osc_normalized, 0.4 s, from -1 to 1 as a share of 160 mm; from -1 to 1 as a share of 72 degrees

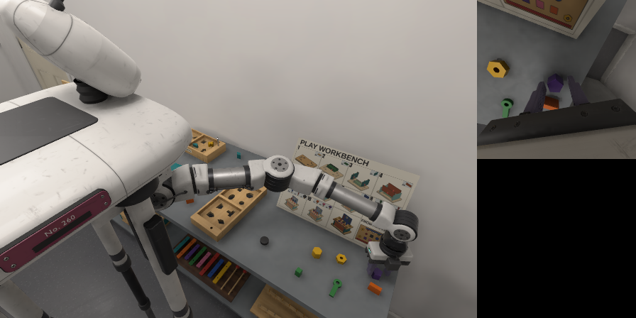R 558 -606 849, 0 0 -100, 53 -85 0, 43. Base. Camera -54 -526 1651, 63 48 -61, 59 -81 -3

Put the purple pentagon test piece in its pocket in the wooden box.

[0.001, 0.000, -0.005, 0.000, 0.000, 0.000, 0.64, 0.000, 0.000, 0.000]
